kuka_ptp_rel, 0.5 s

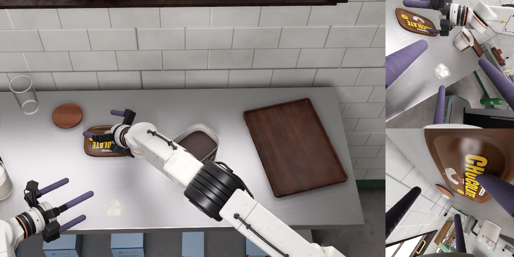R joints 116 -12 -18 69 115 -14 0, 926 -241 46, 79 0 -62, -62 0 -79, 116. L joints 95 22 65 52 24 -75 -21, 768 -17 118, -6 -94 -34, -59 -25 77, 116. Torso joints 642. Camera 81 265 1463, 38 -41 -83, -73 -69 1

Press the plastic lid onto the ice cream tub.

R: PTP_REL {A1 4.31, A2 1.00, A3 2.57, A4 8.91, A5 9.05, A6 -13.67, A7 -14.18}
R: GRIP(116.0)
L: PTP_REL {A1 -0.05, A2 -0.02, A3 0.01, A4 -0.12, A5 0.03, A6 -0.09, A7 0.02}
